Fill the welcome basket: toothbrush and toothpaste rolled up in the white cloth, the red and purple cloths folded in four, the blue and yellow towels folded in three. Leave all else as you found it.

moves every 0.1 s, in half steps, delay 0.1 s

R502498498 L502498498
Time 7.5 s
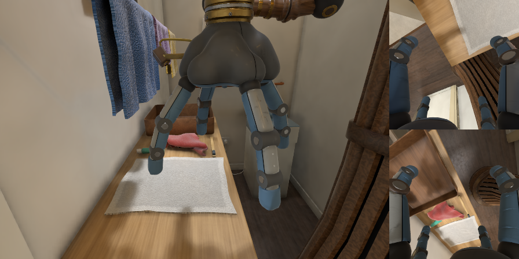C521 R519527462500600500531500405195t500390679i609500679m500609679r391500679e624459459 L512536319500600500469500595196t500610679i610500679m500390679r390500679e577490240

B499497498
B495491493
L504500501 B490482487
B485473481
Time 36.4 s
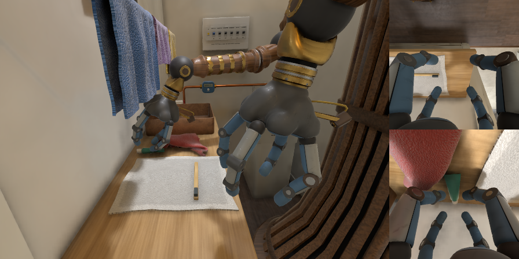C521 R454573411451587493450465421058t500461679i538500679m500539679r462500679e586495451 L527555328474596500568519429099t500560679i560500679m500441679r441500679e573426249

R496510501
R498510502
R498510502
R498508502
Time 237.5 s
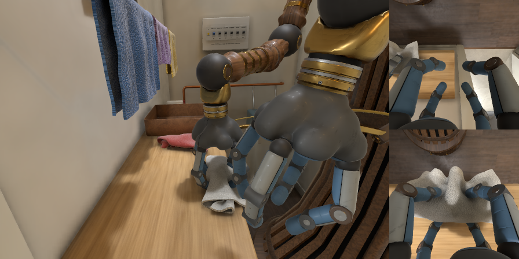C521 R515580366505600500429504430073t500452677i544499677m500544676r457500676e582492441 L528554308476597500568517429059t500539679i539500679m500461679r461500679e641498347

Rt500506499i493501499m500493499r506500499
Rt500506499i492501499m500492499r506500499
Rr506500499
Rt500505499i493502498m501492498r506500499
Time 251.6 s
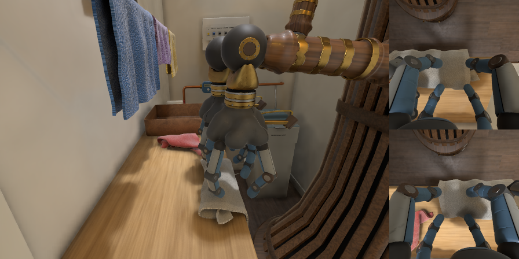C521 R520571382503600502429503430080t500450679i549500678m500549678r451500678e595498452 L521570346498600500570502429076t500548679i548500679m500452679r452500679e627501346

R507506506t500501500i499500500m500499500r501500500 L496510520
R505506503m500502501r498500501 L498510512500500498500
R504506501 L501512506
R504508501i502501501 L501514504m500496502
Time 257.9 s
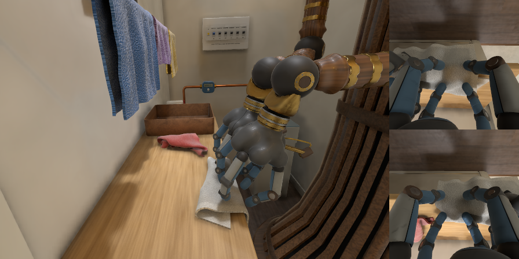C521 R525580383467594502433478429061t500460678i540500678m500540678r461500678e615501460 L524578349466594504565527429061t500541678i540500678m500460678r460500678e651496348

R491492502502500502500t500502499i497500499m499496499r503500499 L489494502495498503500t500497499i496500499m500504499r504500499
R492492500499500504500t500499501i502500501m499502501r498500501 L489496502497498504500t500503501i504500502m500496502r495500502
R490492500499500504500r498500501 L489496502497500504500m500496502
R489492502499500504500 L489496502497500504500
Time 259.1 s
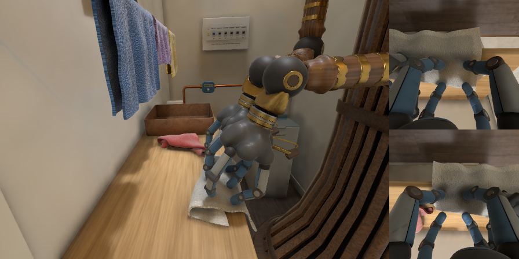C521 R518577383459591502435473429063t500459679i541500679m500541679r459500679e614501460 L515577349458591500563530429065t500542679i542500679m500458679r459500679e648497348

R491500502499500504500 L487498502501500506500t500502500m499499500
R489498502501500506500i502501501 L487498502501500506500i502499500m500501499r499500500
R492498500500500508500t500499501 L488498500499500506500
R492498500i502501501 L487496502499500506500
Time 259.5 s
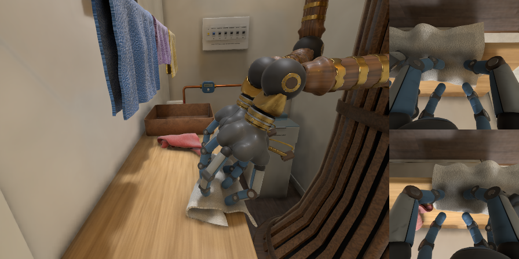C521 R515577383456590502436471429064t500458679i542500679m500542679r458500679e614501460 L512576349454589501562533429067t500543679i543500679m500457679r458500679e647497348

R491498502499500506500 L487496502501500506500m500501500
R489498502499500506500t500498500i502501500m500501500r499500500 L487498502t500501500
R494500501501500504500i502501500 L492498500499500504500t500501500
R496500501501500504500 L494498501499500504500t500500499
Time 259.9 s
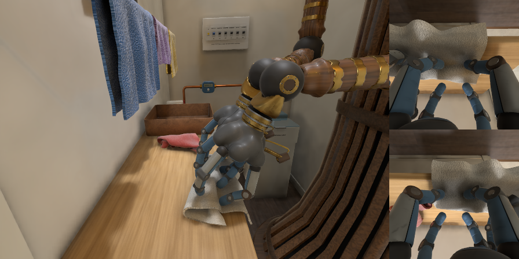C521 R513576383453588502437468429066t500457679i543500679m500542679r458500679e614501460 L509576349451587501561535429066t500543679i544500679m500458679r458500679e646497348

L498498502t500499500i500499499
hold
Ri502500501
Li499500500
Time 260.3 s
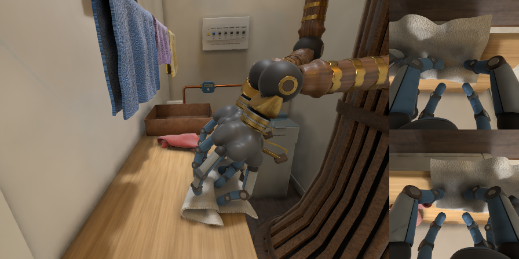C521 R512576383452587502438467429066t500457679i543500679m500543679r457500679e614501460 L508576349450587501560535429066t500543679i544500678m500458679r458500679e646497348

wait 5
Rt500500501
hold
Rt500499500i503500500m500501500r499500500 Lt500501500i501500500m500499500r499500500
R504494503 L504492499
R507486504500500502500t500497500i504500500m500501500r498500500 L509484498500498502500t500502500m500498500r498500500
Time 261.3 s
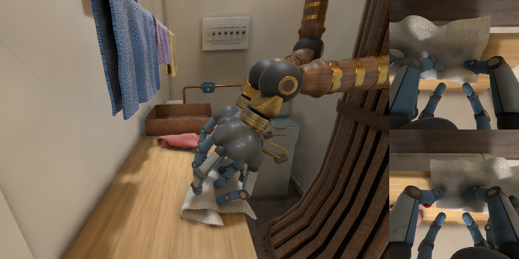C521 R512576383452587502438467429066t500457679i543500679m500543679r457500679e614501460 L508576349450587501560535429066t500543679i544500679m500457679r457500679e646497348

R511480504499500504500t500498500i502500500m500501500r499500500 L513480496499500504500t500501500
R515480505499500504500m500502500r498500500 L519480496499500504500t500502500i501500500m500498500r498500500
R519486506499500506500 L522486494501500506500t500501500
R521494506501500506500t500498500i501500500m500502500r498500500 L524494493501500506500t500502500i502500500m500498500r498500500
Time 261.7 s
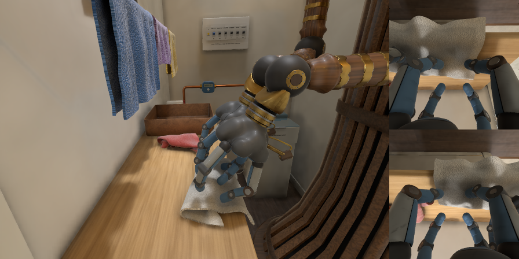C521 R515572384449586502439465429070t500455679i546500679m500545679r455500679e618501462 L511571348447585501559537429071t500545679i545500679m500455679r455500679e651495348

R527502509500500508500 L533502490500500508500
R531506510500500512500t500498500m500502500r498500500 L539508489500500510500t500502500i502500500m500498500r498500500
R538514512500500512500i501500500 L545516489500500512500i502500500m500498500
R542516513499500514500t500498500i502500500m500502500r498500500 L549518490499500514500t500502500i502500500m500498500r498500500
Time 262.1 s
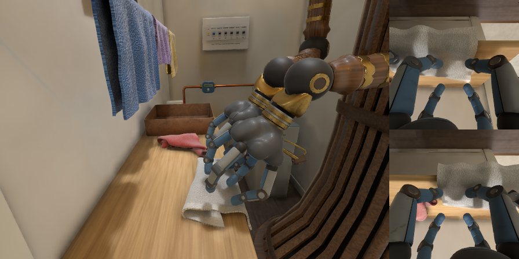C521 R520573386444583502441461429074t500453679i547500679m500547679r453500679e625501466 L518573345443582501557541429074t500547679i546500679m500453679r453500679e661492348

R540518512499500514500m500502500r498500500 L549518490499500514500i502500500m500498500r498500500
R536520511502500513500i502500500r498500500e524496523 L545520491499500514500t500502500i502500500m500498500
R529520508500500510500t500499500m500502500 L534520495500500510500i502500500r498500500
R522520504500500508500i501500500r499500500 L523520498500500508500
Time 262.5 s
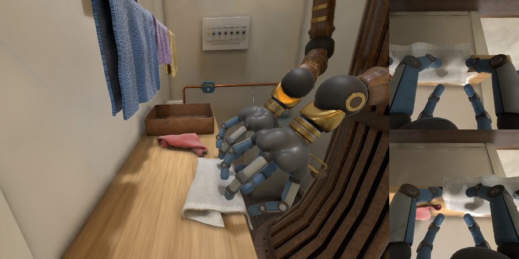C521 R529577388436577502445456429078t500451679i549500679m500549679r451500679e631500470 L527577343435576501553546429079t500549679i549500679m500451679r451500679e671487346

R516522501 L518524500
R514526501499500504500 L514524501499500504500
R510524502 L512524500
R510524502500500502500 L510522502500500502500
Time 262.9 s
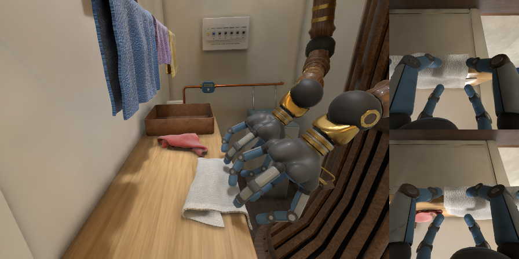C521 R532583388433574502447454429080t500451679i549500679m500550679r451500679e632500471 L531583343432573501551548429079t500550679i550500679m500451679r450500679e673486346

R508516502 L506516501500500502500
R504510503500498502500 L502510502499500504500
R493506503499498504500 L494506501
R484504501501500504500 L484504501501500504500
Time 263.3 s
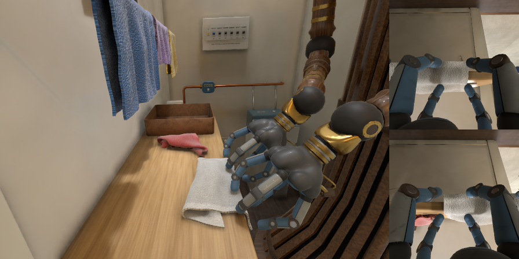C521 R533586388432573501448453429080t500451679i549500679m500550679r451500679e632500471 L532586343430572501550549429080t500550679i550500679m500451679r450500679e672486345

R477502502 L477502502
R475500501499500504500m500499500 L475502501500500502500i499500500r501500500
R482502500 L482500500500500502500
R489500502t500503500i497500500m500497500r503500500 L489498502t500497500i498500500m500503500r503500500
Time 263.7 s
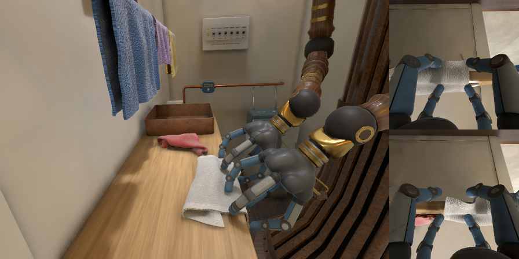C521 R528586388429571502450451429079t500451679i549500679m500549679r450500679e630500469 L526586343429570501549551429080t500550679i549500679m500451679r451500679e668488345

R496498501t500503499i496500499m501496499r504500499 Lt500497499i497500499m500504499r504500499
Rt500506498i491500497m501491497r509500497 Lt500492498i490500497m500511497r511500497
R504498501t500504500i496500500m500496500r504500500 L504496501t500488496i483500495m500517494r517500494
R504496501t500501500i498500500m500497500r502500500 Lt500488497i483500495m500516495r516500495
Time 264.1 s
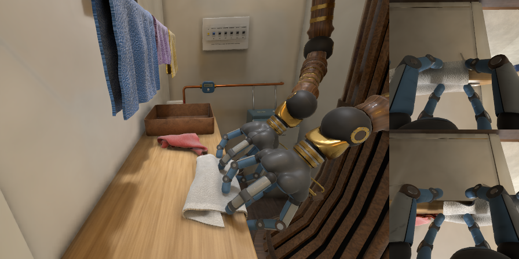C521 R527586388429571502450451429069t500456678i543500677m500545678r457500677e629500469 L526586343428570501548551429061t500541677i540500676m500461676r461500676e668488345

R504496503500500498500t500499501i502500501m500501501r498500501 L504496501t500491497i487500496m500512496r512500496
R504496503t500504501i497500501m501496501r503500501 L502494500t500494499m500509498r508500499
R504496501t500504501 L502494500500498498500t500495499i492499498m500508498r506500499
R504494499t500505500i496500500m500495500r504500500 L502494500t500496500m500507499r505500499
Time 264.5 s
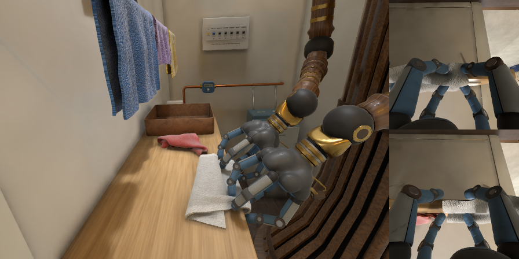C521 R527585388430571502449452429067t500458679i543500679m500544679r457500679e630500469 L526585343429570501549551429042t500532675i530501673m500471674r472500673e669488345

R504494501t500506500i495500500m500493500r505500500 L502494500t500496500i494499499m500506499r505500499
R504496501500500498500t500506500i495500500m500493499r505500500 L504494501t500496500i494499499m500505499r505500499
R504496501t500505500i495500500m500494500r505500500 Lt500496499i494499499m500505499r504500499
R504494501t500506500i495500500m500494500r505500500 L502496500t500496499i494499499m500505499r504500499
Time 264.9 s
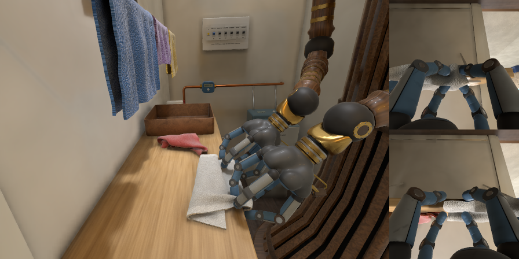C521 R528585388431572502449452428053t500465679i537500679m500537679r463500679e630500470 L527584343429571501550550429031t500527675i524501673m500477673r478500672e670487345

Ri495500500m500494500r505500500 L504496501i495499499m500505499r504500500
R504496501t500505500i495500500m500493499r505500500 L504496501t500497500i495499499m500504499
R504496501t500504500i495500500m500494499r505500500 L504496501t500497500i495499499m500504499r503500500
R504496501t500503499i497500499m500496498r503500499 L504496501t500497500m500504499r503500499
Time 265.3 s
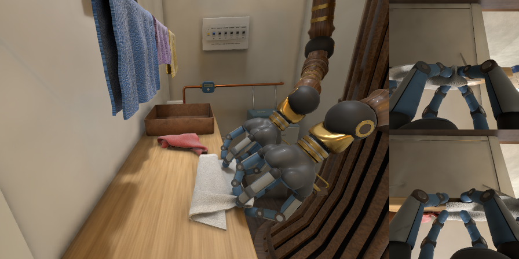C521 R529584388431572502449452428040t500471679i531500679m500530679r469500679e631500470 L527583343429570501549550429023t500523674i520501673m500481672r481500672e670487345

R504496501t500507497i490500496m500490496r510500496 L504496501t500497500i495499499m500504499r504500499
R504496501t500511495i484500493m500484493r516500493 L504496501t500497500m500504499r504500499
R504496501t500511494i484500492m500484492r516500492 L504496501t500497499i495500498m500505498r504500499
R504496501t500499502i503500503m500503503r497500503 L504496501t500496499i495500498r504500499
